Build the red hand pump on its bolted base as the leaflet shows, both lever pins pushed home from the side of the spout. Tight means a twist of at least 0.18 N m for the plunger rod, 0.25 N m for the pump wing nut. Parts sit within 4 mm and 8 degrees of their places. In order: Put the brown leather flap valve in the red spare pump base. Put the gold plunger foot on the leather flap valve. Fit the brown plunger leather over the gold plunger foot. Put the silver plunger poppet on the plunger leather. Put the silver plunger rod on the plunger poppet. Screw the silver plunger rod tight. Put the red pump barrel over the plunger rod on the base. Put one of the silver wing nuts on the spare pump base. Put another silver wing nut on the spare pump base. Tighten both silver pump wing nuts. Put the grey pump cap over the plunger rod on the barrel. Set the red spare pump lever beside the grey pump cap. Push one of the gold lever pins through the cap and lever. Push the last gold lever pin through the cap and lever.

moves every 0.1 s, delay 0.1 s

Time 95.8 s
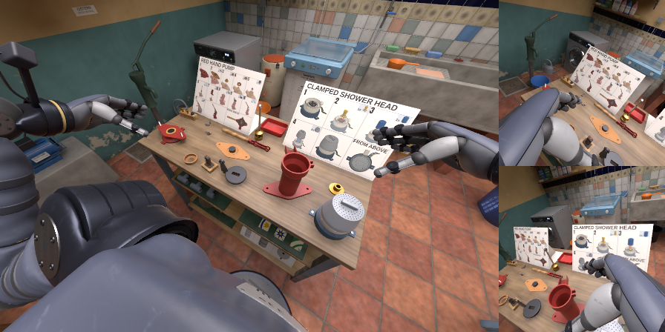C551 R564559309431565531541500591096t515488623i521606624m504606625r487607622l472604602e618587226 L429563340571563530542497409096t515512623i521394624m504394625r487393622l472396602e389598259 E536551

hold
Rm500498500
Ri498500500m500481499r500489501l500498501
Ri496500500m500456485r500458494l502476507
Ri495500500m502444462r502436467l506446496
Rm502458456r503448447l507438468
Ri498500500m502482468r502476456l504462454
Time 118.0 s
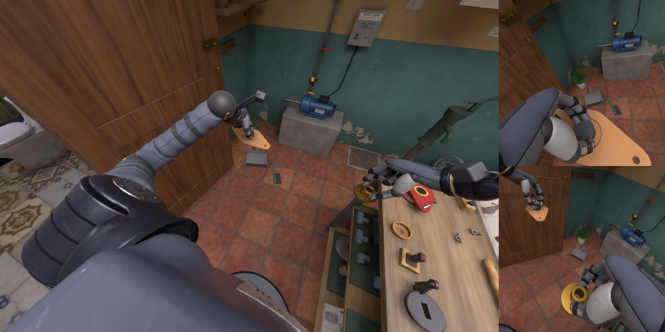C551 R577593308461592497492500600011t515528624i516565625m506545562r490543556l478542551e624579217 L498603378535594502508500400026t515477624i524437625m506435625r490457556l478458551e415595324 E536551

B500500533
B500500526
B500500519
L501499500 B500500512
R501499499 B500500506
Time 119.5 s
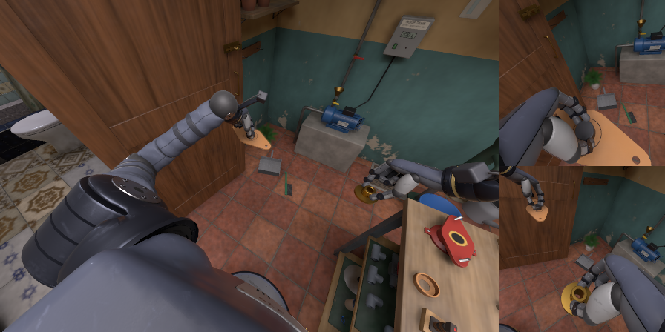C550 R578593308461592497492500600011t515528624i516565625m506545562r490543556l478542551e624579216 L499603379534594503508500400026t515477624i524437625m506435625r490457556l478458551e417595326 E536551

B568500500
B570500501
B572500501
B572500501
B571500500
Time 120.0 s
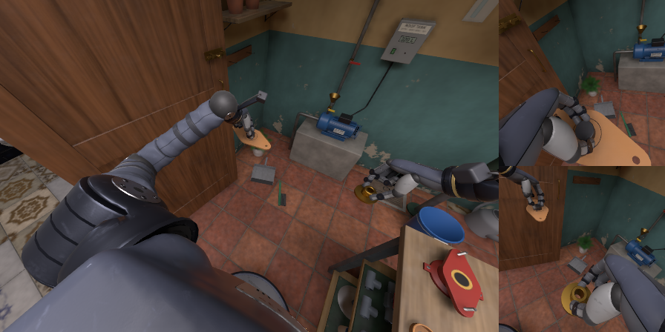C551 R577593307461592497492500600011t516528624i515564625m506545562r490543556l478542551e624579215 L499603378534594503508500400026t515477624i524437625m506435625r490457556l478458551e417595325 E536551

B569500500
L499499499 B567500501
B564500501
B559500501
B553500500
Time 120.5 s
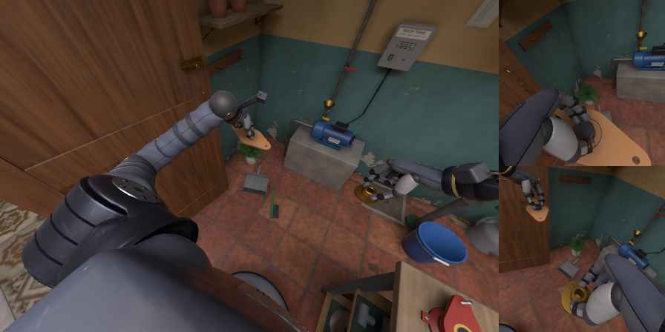C551 R577593307461592497492500600011t516528624i515564625m506545562r490543556l478542551e625579217 L499604378534594503508500400026t515477624i524437625m506435625r490457556l478458551e418595327 E536551

B547500500
B540500500
B533500500
B525500500
B516500500
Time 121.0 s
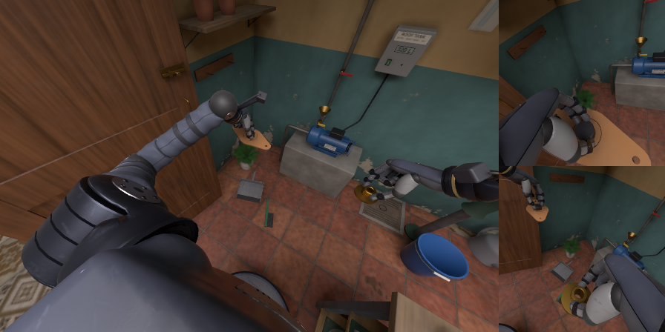C551 R577593307461592496492500600011t516528624i515564625m506545562r490543556l478542551e623579214 L499604378534594502508500400026t515477624i524437625m506435625r490457556l478458551e417595325 E536551

B508500500
B502500498
B499500492
B499500483
B500500474
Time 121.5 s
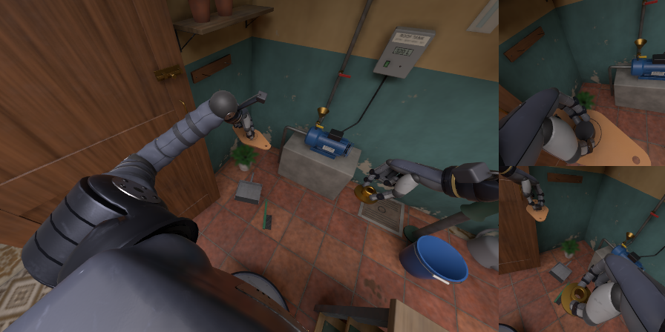C551 R578593307461592497492500600011t516528624i515564625m506545562r490543556l478542551e624579215 L499603378534594503508500400026t515477624i524437625m506435625r490457556l478458551e417595325 E536551

R502500500 L502500500 B500500467
R502500499 B500500460
L501499499 B500500453
B500500446
Rt502521493 B500500440
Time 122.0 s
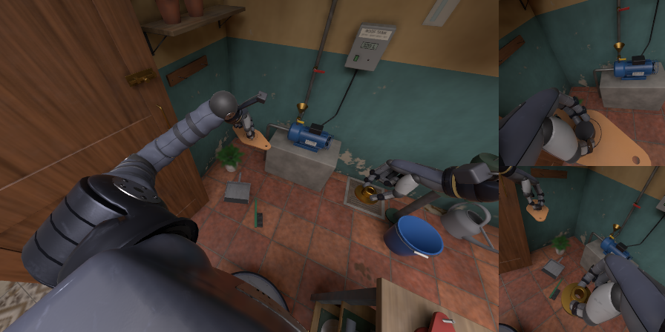C551 R578593307461592497492500600011t516528624i515564625m506545562r490543556l478542551e624579214 L499604378534594503508500400026t515477624i524437625m506435625r490457556l478458551e417595325 E536551

R501499499 L501499499 B500500435
B500500430
B500500426
B500500422
R500499499 L500499499 B500500420
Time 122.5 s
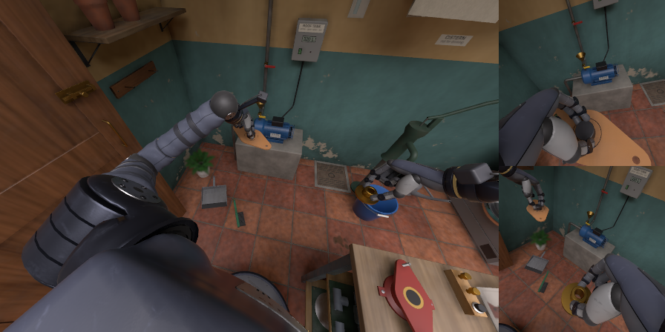C551 R578593307461592497492500600011t515528624i515564625m506545562r490543556l478542551e624579214 L499604378534594503508500400026t515477624i524437625m506435625r490457556l478458551e417595325 E536551

B500500417
B500500416
L500499499 B500500415
B500500416
B500500417
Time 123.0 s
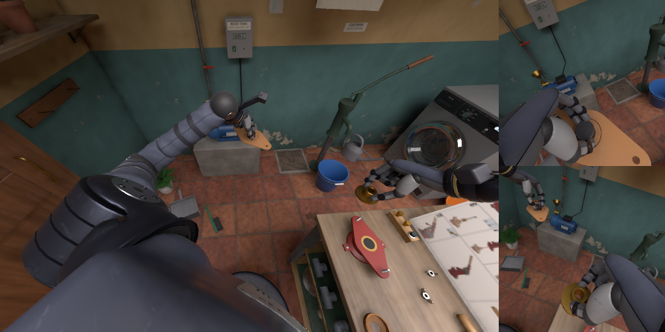C551 R578593307461592497492500600011t515528624i515564625m506545562r490543556l478542551e623579210 L499604378534594503508500400026t515477624i524437625m506435625r490457556l478458551e421595328 E536551

Rt501521494i504479492 B500500419
B500500421
B500500424
B500500428
B500500433
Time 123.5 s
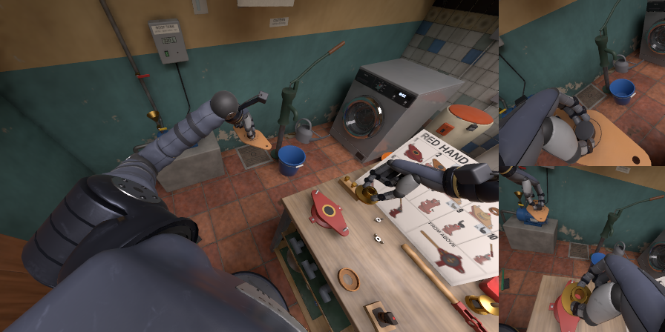C551 R578593307461592497492500600012t513528624i516564625m506545562r490543556l478542551e624579211 L499604378534594503508500400026t515477624i524437625m506435625r490457556l478458551e420595327 E536551

Rt504522493 B500500439
B500500445
R499499500 L498499500 B500500451
B500500458
R499499500t505522493 B500500465
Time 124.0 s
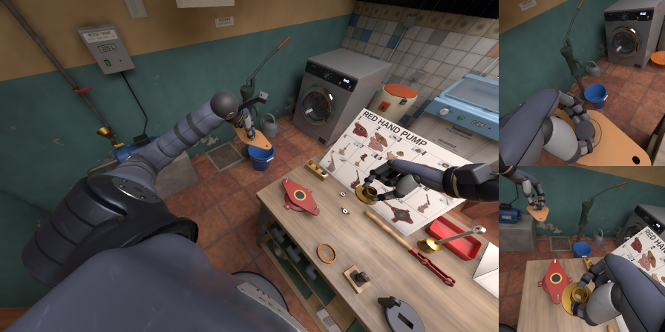C551 R578593307461592497492500600012t513528624i516564625m506545562r490543556l478542551e624579213 L499603378534594503508500400026t515477624i524437625m506435625r490457556l478458551e419595327 E536551

B500500472
R499499500 B500500480
L498500500 B500500489
R499499501
hold
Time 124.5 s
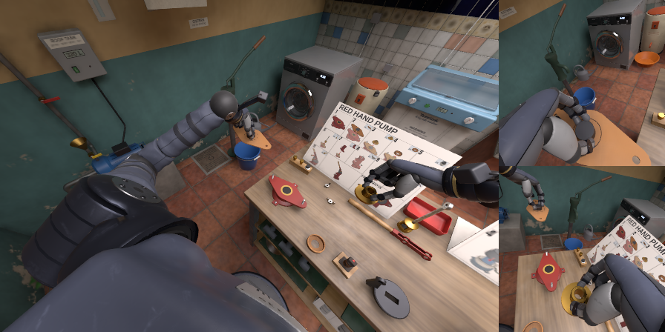C551 R578593307461592497492500600012t515528625i516564625m506545562r490543556l478542551e624579215 L499604378534594503508500400026t515477624i524437625m506435625r490457556l478458551e417595326 E536551

R499499500
hold
L500499499t502479494i498511496
hold
Rt505522493i502480493
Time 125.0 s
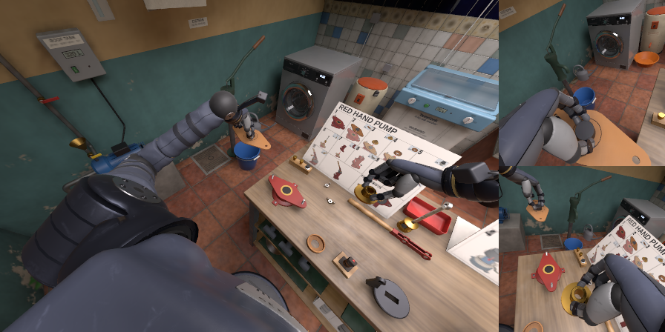C551 R577593307461592497492500600012t515528625i516564625m506545562r490543556l478542551e624579215 L499604378534594503508500400026t515477624i524437625m506435625r490457556l478458551e417595325 E536551

hold
hold
hold
E496500
E476499
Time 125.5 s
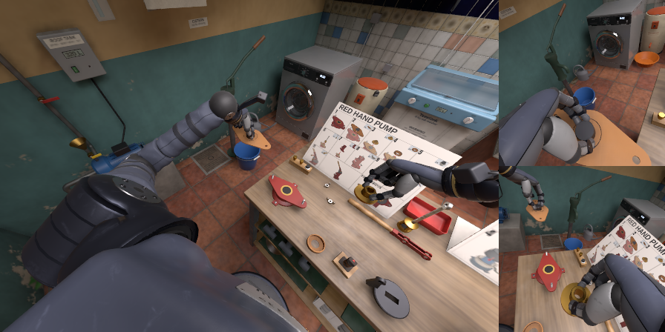C551 R577593307461592497492500600012t517528625i515564625m506545562r490543556l478542551e624579215 L499604378534594503508500400026t515478624i524437625m506436625r490457556l478458551e417595325 E536551

E445498
E414497
Rt501522493 E398497
E403497
E429498
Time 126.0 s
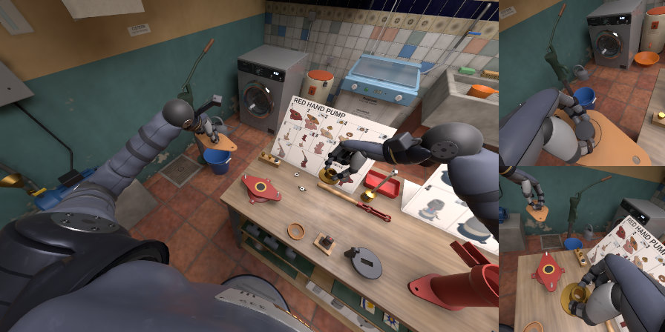C550 R546593330465592483458500591012t517528625i515564625m506545562r490543556l478542551e622580259 L448604369531594514542500409026t515478624i524437625m506436625r490457556l478458551e389596291 E515550

hold
hold
hold
hold
hold
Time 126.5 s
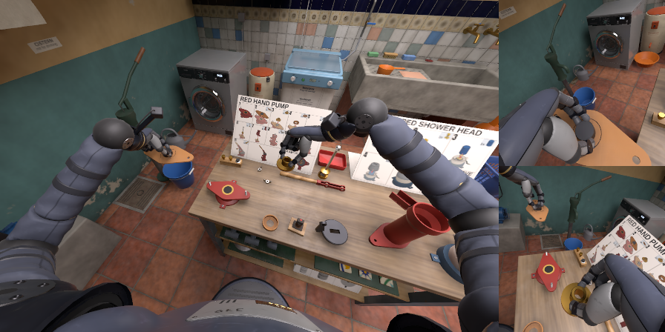C550 R527593337468592477441500581012t516528625i515564625m506545562r490543556l478542551e614580282 L423604357528594520558500419026t515478624i524437625m506436625r490457556l478458551e380596269 E505550

hold
R500500499 L501500499
R499504499 L505502498
R498510499 L511505497
R496520499500501500500 L521510495500501500500
R493530498500502500500 L531515493
R491539497500502500500 L540519491500501501500
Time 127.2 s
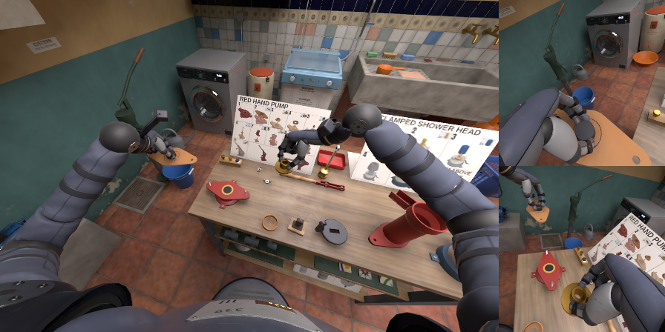C550 R525599337468592477442500582012t516528625i515564625m506545562r490543556l478542551e614584280 L429607355528594520558500418026t515478624i524437625m506436625r490457556l478458551e384600271 E505550

R491544497500502500500t501522493 L544521491500502501500
R491541497 L546522491
R492535497501502500500 L545522490500502500500
R494524498 L545522489501502500500
R497515498 L544523488e527517505
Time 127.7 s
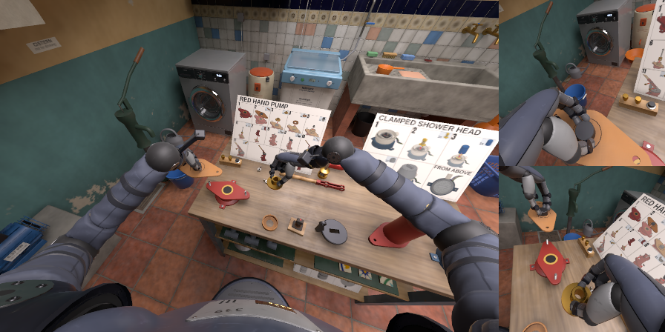C550 R521619335468592478445500583011t515528624i515564625m506545562r490543556l478542551e611591276 L450618351527594519556501417026t515478624i524437625m506436625r490457556l478458551e395609274 E505550

R499506499 L543525489500501501500e526516503
L539527491500502501500e525515501
L531526493e520513497
L521522495e513509495
L510517497e506505495
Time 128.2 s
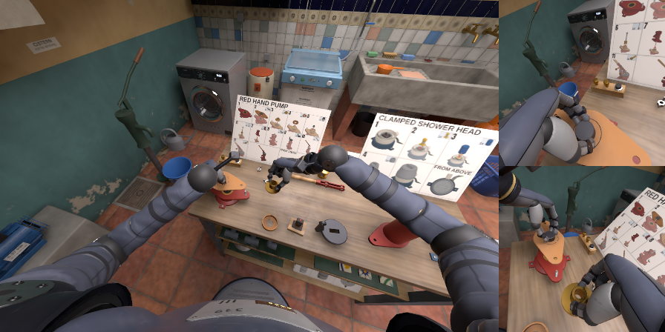C550 R520623335468592479445500584011t515528624i515564625m506545562r490543556l478542551e611593275 L471632346526595519553502416026t515478624i524437625m506436625r490457556l478458551e408617275 E505550

L503513499
L500507500
L499502500
hold
L500499499
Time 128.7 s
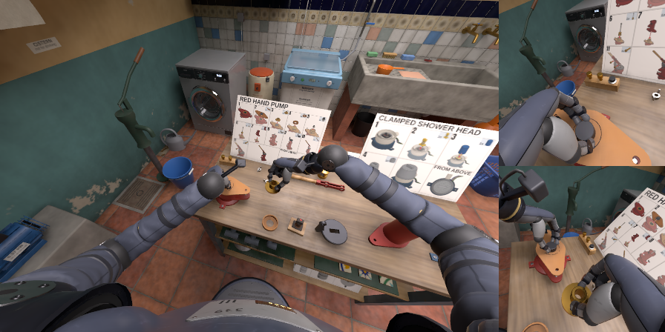C550 R520623335468592479445500584011t515528624i515564625m506545562r490543556l478542551e611593275 L474638346527595519553502416026t515478624i524437625m506436625r490457556l478458551e410619273 E505550

hold
hold
L500501500
L499504500500501500500
L499508500
L499511499
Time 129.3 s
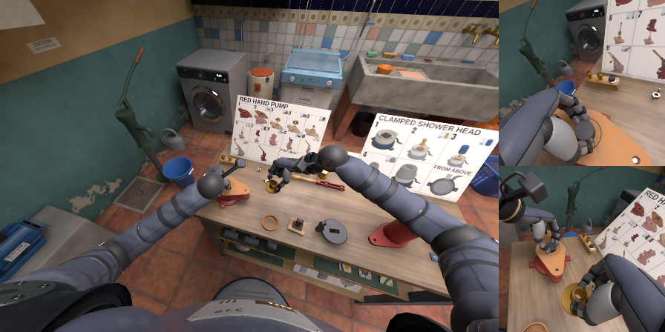C550 R520623335468592479445500584011t515528624i515564625m506545562r490543556l478542551e611593275 L474639346527594519553502415026t515478624i524437625m506436625r490457556l478458551e410619273 E505550

L500512499
L500512499
L500509500
L500507500t501484497i498508498m500508497
L500505500t500494499i499503499m500503499
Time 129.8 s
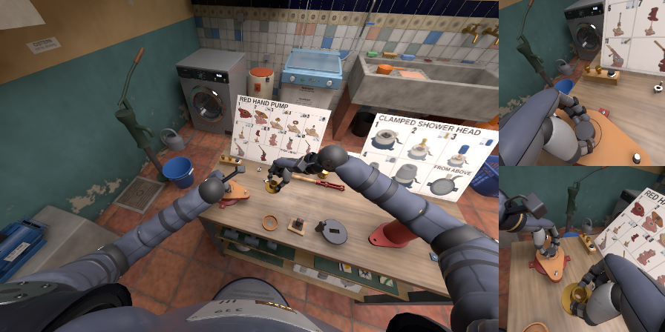C550 R520623335468592479445500584011t515528624i515564625m506545562r490543556l478542551e611593276 L474645346527595518553502415026t515478624i524437625m506436625r490457556l478458551e409620270 E505550

Lt500501500i500499500m500499500
Lt500502500i501498500m500498500
Lt500503500i500497500m500497500
Lt500504500i500496500m500496500
Lt500506500i500489500m500490500r500502503l501502502
Lt500503500r500503504l500501503
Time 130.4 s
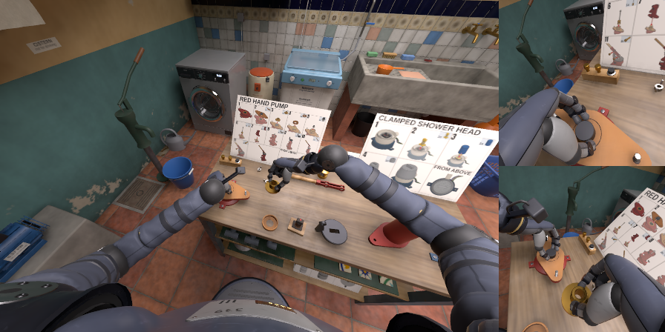C550 R520623335468592479445500584011t515528624i515564625m506545562r490543556l478542551e611593276 L474646346527594519553502415034t515482624i524434625m506432625r490457556l478458551e409620270 E505550

Lt500501500r500502507l501502506
Lt500499500i500497500m501498500
Lr500500504l500500503
R499499500 L500499500t500499500l500500502
R495499501 L500494500r500500502
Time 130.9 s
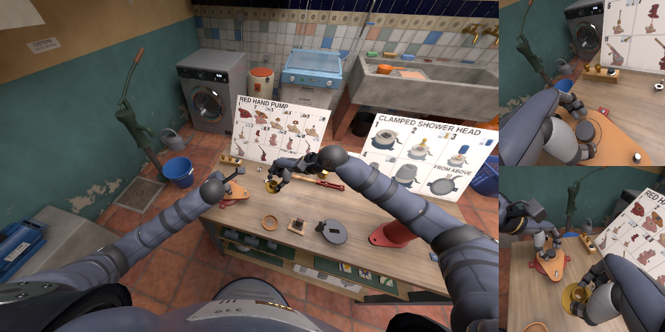C550 R520623335468592479445500584011t515528624i515564625m506545562r490543556l478542551e611593276 L474646346527595519553502415045t515484624i524423625m506423625r490460564l478460557e410620270 E505550

R489500504 L498487501t500495500i500504500m500503500r500500502l501501502
R478501508 L488482506t500495500i500505500m500504500
R467503511 L475481513t500495500m500504500e482487507
R458504512 L463485519500501499500t500496500i500504500m500504500e472482504
R453506511 L457489524501504499500t500496500i500504500m500504500
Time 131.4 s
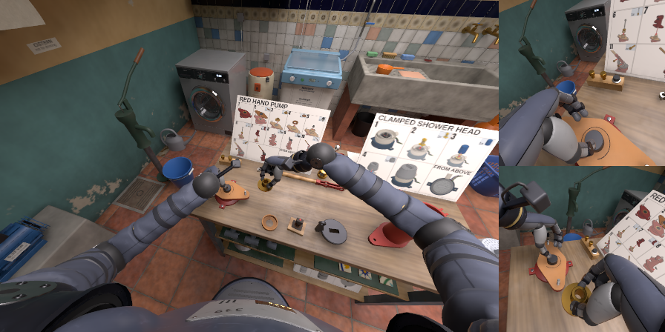C550 R509624339467592479445500584011t515528624i515564625m506545562r490543556l478542551e599597284 L467639350527594519553502415036t515479624i524428625m507427625r490460566l479461560e402615272 E505550

R451507510 L464491527503513498500t500496500i500504500m500504500
R451508509 L478491527505522497500t500499500i500501500m499500500
R453510508 L493491524507528497500t501492498i499504499m500503499r500500499l500499499
R457512508 L504491521508530496500t500497499i500501500m500501500r501500500l500499500
R466514507501501500500 L508492520508532495500t501490498i500505499m500505499r500500498l500499498
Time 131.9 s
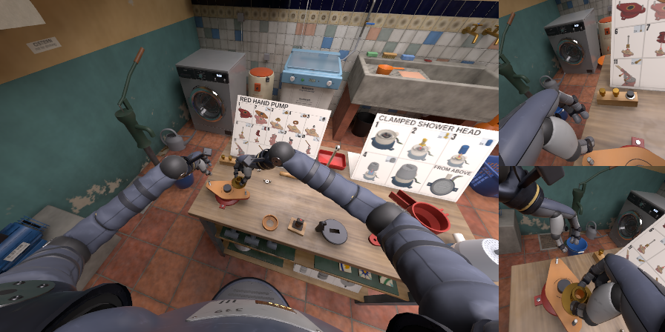C550 R483629344468592478445501583011t514528624i515564625m506545562r490543556l478542551e578601293 L455634363536592514521507402025t515472624i523433625m506432624r490460566l479461559e388603272 E505550

R477515505e480503504 L509493520508532495500t499502501i500499501m500500501r500500501l500500501
R489514503501500500500 L509493519508530496500t500496500i500502500m500502500r500500499l501500500
R498511501 L508493518507528496500t499505502i500498501m500499501r500500501l500500501
R501507500 L504494519507526496500t500504501
L499496520507525496500i500498500
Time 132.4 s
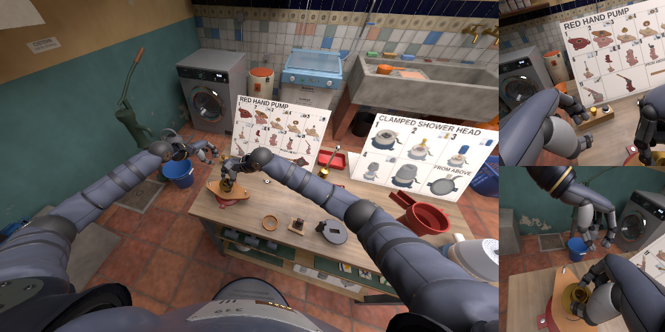C550 R475636346468592479445500583011t514528624i515564625m506545562r490543556l478542551e572602294 L459630372547588504472519406020t515469624i524435625m506434625r490460565l479461559e386594280 E505550

R500500500 L490499519506522497500m500499500
L473504518504515498500
L461509508502507499500
L461510487
L467509466
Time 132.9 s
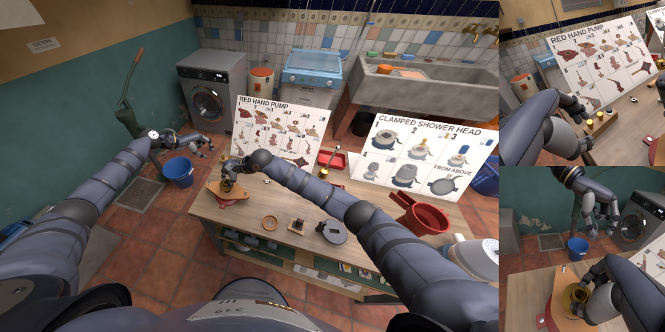C550 R474637346468592479445500584011t514528624i515564625m506545562r490543556l478542551e572603293 L449631380551586495445528421026t515474625i524433625m506433625r490460566l478461559e392595288 E505550

L476506452
L483504447
L487503446e468485454
L487503448e471480457
L488503452e475477461
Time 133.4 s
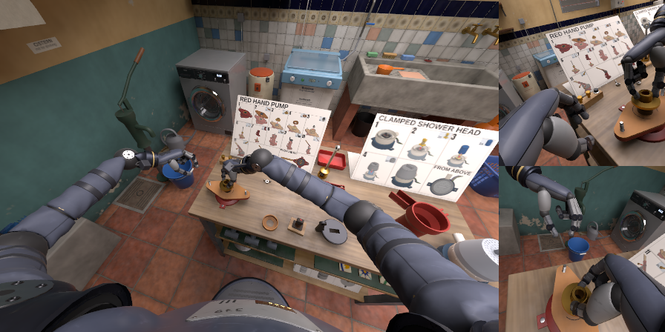C550 R475637346468592479445500584011t514528624i515564625m506545562r490543556l478542551e572603294 L436635354551586496445528421026t515474625i524433625m506433625r490460566l478461559e373589261 E505550

L490503459e481478469
L493502471e488483479
L496501483e494490489
R501500500 Le498496496
hold
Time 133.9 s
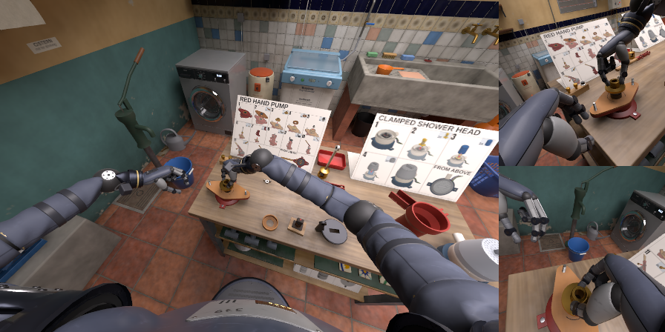C550 R475637346468592479445500584011t514528624i515564625m506545562r490543556l478542551e572603294 L432636338551586496445528421026t515474625i524433625m506433625r490460566l478461559e367581251 E505550

hold
hold
R500502500 L500500499
R500505500
R501507500
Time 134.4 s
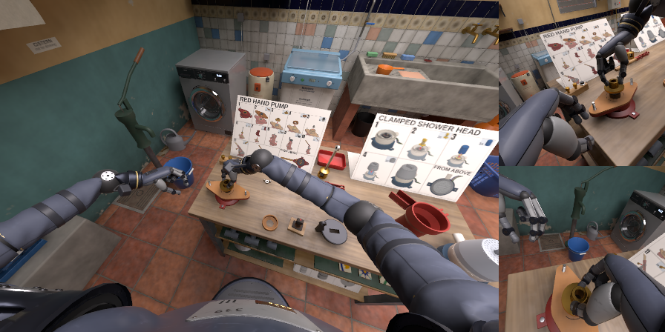C550 R475638346468592479445500584011t514528624i515564625m506545562r490543556l478542551e572603293 L432636338551586495445528421026t515474625i524433625m506433625r490460566l478461559e367581251 E505550

R500507499t503517495i503484495
R500505499t501506499i501495499
R500502500t500499500i500501500
Rt500498500i500502500
Rt500497500i500503500
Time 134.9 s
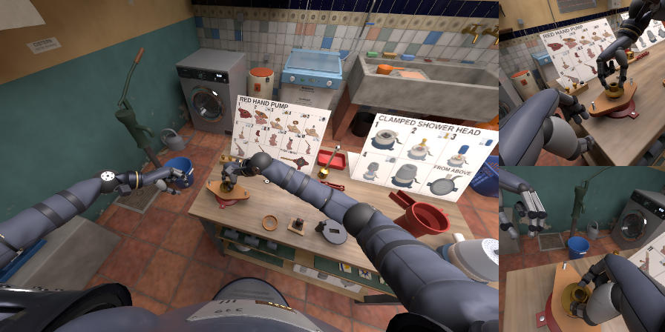C550 R475641346468592479445500584013t515527625i515565626m506545562r490543556l478542551e572604293 L432636338551586495445528421026t515474625i524433625m506433625r490460566l478461559e367581251 E505550

Rt500496500i500504500
Rt500493500i500507500m500499505r500498503l501498504
Rt500495500m500499506r500499503l500499503
Rm500500506r500498506l501498506
Rm500500506r500499503l500499503
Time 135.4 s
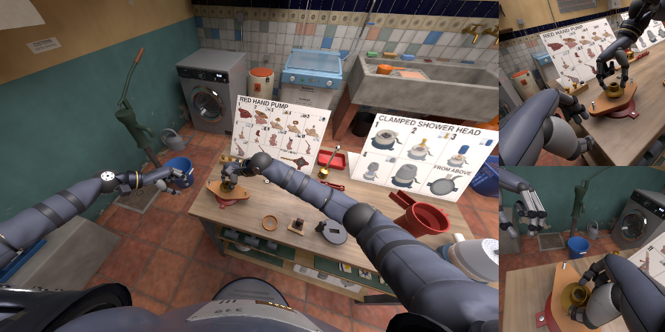C550 R475641346468592479445500584023t515520625i515573626m506544566r490542559l478540553e572604293 L432636338551586495445528421026t515474625i524433625m506433625r490460566l478461559e367581251 E505550

Rm500500506l500500503
R500499500r500500502l500500502
R500493499
R502485498501500499500t501496500i500504500m500500501l500500502
R509477492503499497500t501488500i500512500r500500502
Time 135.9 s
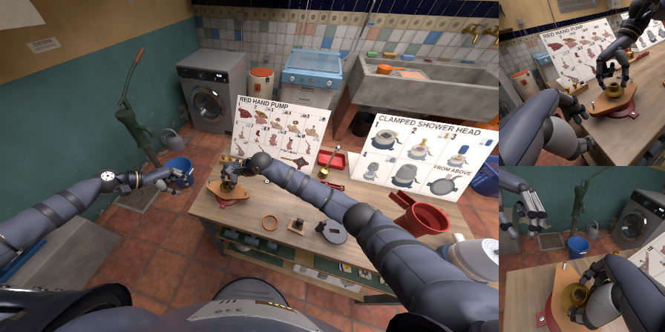C550 R475640346468592479445500584024t514519625i515574626m506544574r490541563l478540558e572604293 L432636338551586495445528421026t515474625i524433625m506433625r490460566l478461559e367581251 E505550

R519474484505497494500t500482500i499517500l501500501
R530480475508495491500i500514500
R538491468510494488500r500499501
R542502465511494487500
R542511464511494486500e538495482
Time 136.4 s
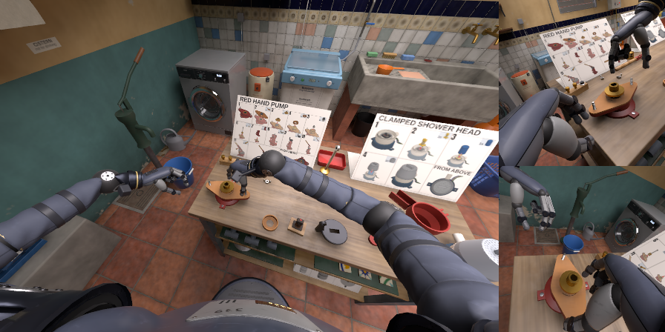C550 R489630335484598492439497579051t515501625i515592626m506544574r490540565l479540559e588600289 L432636338551586495445528421026t515474625i524433625m506433625r490460566l478461559e367581251 E505550

R541516465513493483500
R540519465515491481500
R537523465516490480500
R533525468516491480500
R524526476512494485500
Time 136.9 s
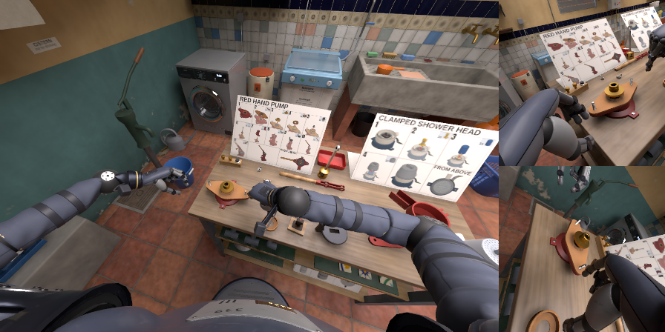C550 R510638319511598516429497570052t515501625i515592626m506544574r490540566l479540559e601599280 L432636338551586495445528421026t515474625i524433625m506433625r490460566l478461559e367581251 E505550

R514527485506496492500
R506523493502498496500
R501517498
R499510501
hold
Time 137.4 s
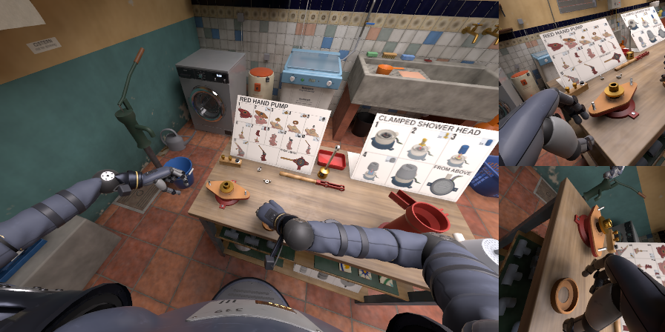C550 R518651312525593528424500565052t515501625i515592626m506544574r490540566l479540559e605603273 L432636338551586495445528421026t515474625i524433625m506433625r490460566l478461559e367581251 E505550

hold
hold
R501505500
R501510500
R501512499e500501499
R500510499t500503500i499497500
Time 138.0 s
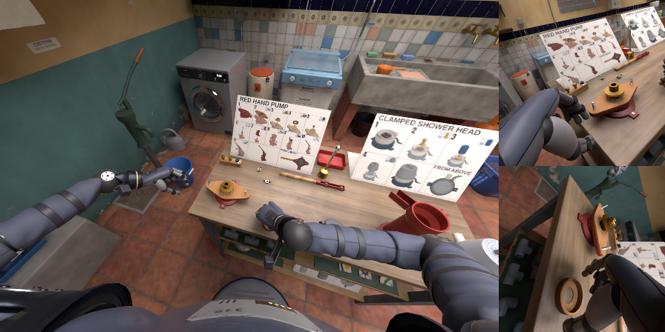C550 R518654312524593528424500565052t515501625i515592626m506544574r490540566l479540559e605604272 L432636338551586495445528421026t515474625i524433625m506433625r490460566l478461559e367581251 E505550

R500506501t500504500i499496500
R500503500i500496500
Rt500504500i500496500
Rt500504500i500496500
R500500500t500504500i500496500
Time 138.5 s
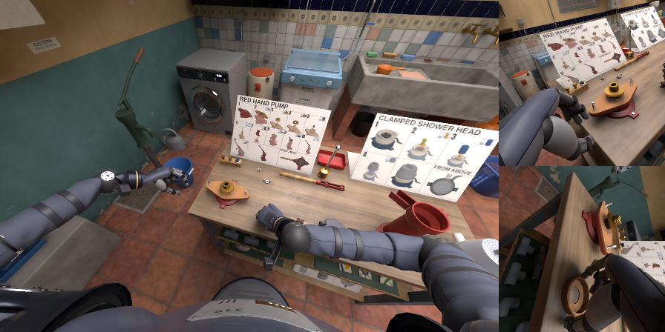C550 R518656312524593528424500565044t515506625i515586626m506544574r490540566l479540559e604604272 L432636338551586495445528421026t515474625i524433625m506433625r490460566l478461559e367581251 E505550

Rt500504500i500496500
Ri500496500
Rt500503500i500496500
hold
Rt501509500i501491500m500500498r500501498l500500498
Rt501515499i501485499m500500497r500500497
Rt501516499m500500497l500500497
R500499500t501517498i502484498m500500497r500500497
R500494500t501517498m500500497r500500497l501500498
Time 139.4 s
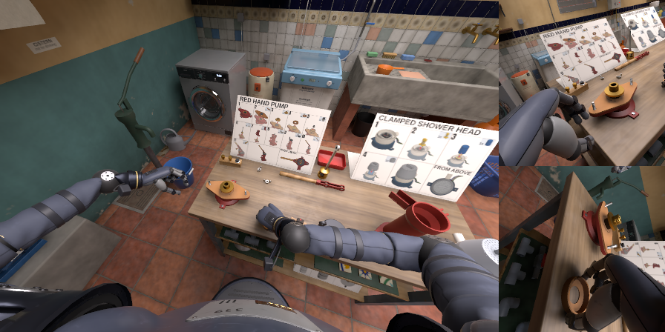C550 R518656313524593528424500565038t515510625i515582626m506544571r491540563l479540557e604604272 L432636338551586495445528421026t515474625i524433625m506433625r490460566l478461559e367581251 E505550

R498486501m500500497l501501498
R491477506500502500500m500500497r499500497l500501498
R482470513500503500500
R472467520500504500500m500500497r500501497l500500498
R465468525500506500500e458500535
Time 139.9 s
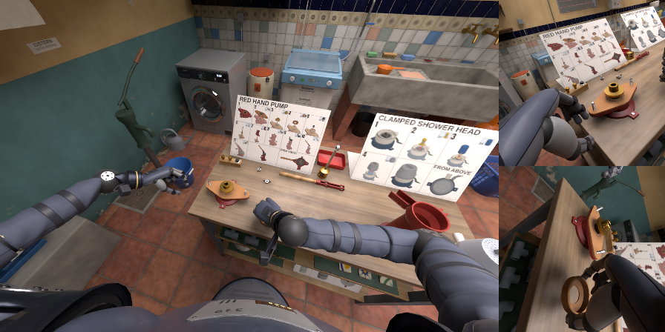C550 R512646316525593528426500567037t514510624i516582626m506544567r490540559l479541554e597604280 L432636338551586495445528421026t515474625i524433625m506433625r490460566l478461559e367581251 E505550

R461471527500507500500m500500497r500501498l500501498e452498535
R460473529500506499500
R461475531501507500500
R461478532501508500500t502517499m500501499r500501499l500501499
R460486533500508500500
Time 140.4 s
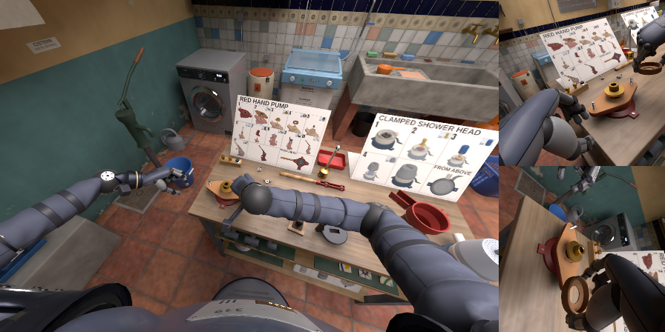C550 R492631331529593524435500576037t515510624i516582626m506544564r490541557l478542552e570601296 L432636338551586495445528421026t515474625i524433625m506433625r490460566l478461559e367581251 E505550

R460494532500508500500
R466504527501507500500e460492509
R474511519501505500500e472490507
R487514511501503501500e487492505
R496513504e498495503
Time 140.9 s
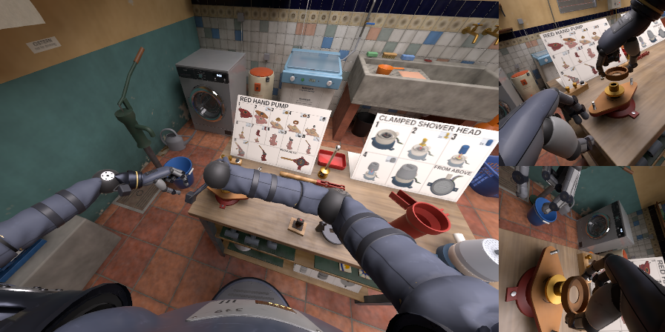C550 R475630344532593520445501583038t515510625i516582626m506545563r490542556l478542551e552597300 L432636338551586495445528421026t515474625i524433625m506433625r490460566l478461559e367581251 E505550

R501509501e503496503
Re503495503
hold
hold
hold
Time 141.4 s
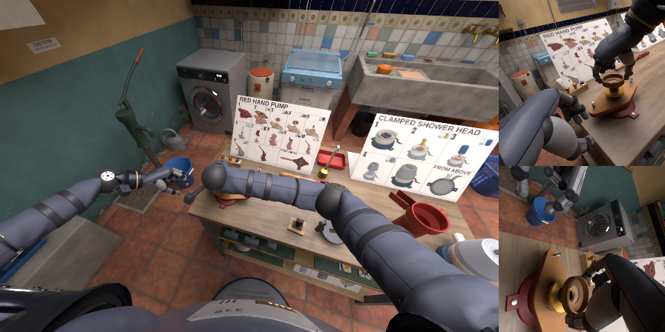C550 R474635346531593521445500584038t515510625i516582626m506545563r490542556l478542551e552595302 L432636338551586495445528421026t515474625i524433625m506433625r490460566l478461559e367581251 E505550

hold
R501502499e501497502
R502505499500500499500e502495503
R501509500e501496503
R500513500e501498502
R500512499
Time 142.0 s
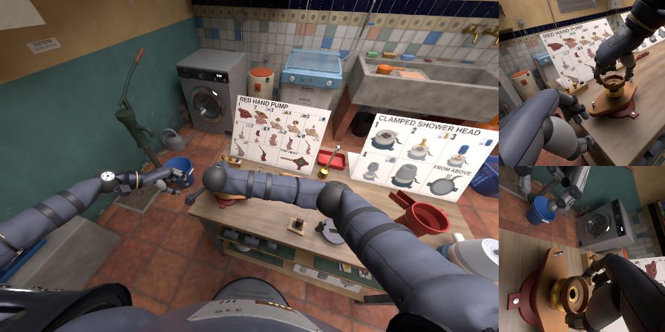C550 R474637345532592521445500584038t515510625i516582626m506545563r490542556l478542551e552593303 L432636338551586495445528421026t515474625i524433625m506433625r490460566l478461559e367581251 E505550

R501509500t501513499i500488499r500501500
R500506500t501504500i500496500
R500503500t500499500i500501500r500499500
Rt500498500i501502500r500499500
Rt500497500i501503500
